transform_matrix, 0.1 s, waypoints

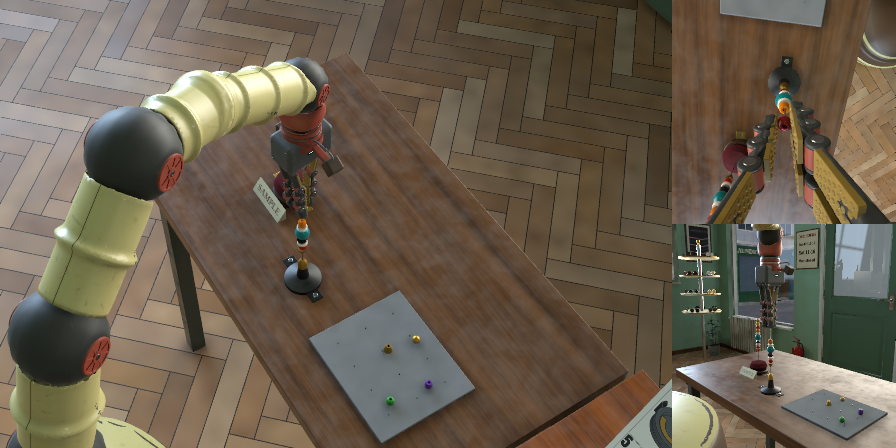R 642 58 246, 0 0 -100, -97 23 0, 12. Camera -192 -575 1602, 49 33 -81, 58 -82 2
matrix: -0.232 -0.973 -0.003 0.642 -0.973 0.232 0.000 0.058 0.000 0.003 -1.000 0.246; gripper: 0.012

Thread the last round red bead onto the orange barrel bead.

matrix: -0.232 -0.973 -0.001 0.642 -0.973 0.232 0.001 0.058 0.000 0.001 -1.000 0.237; gripper: 0.000
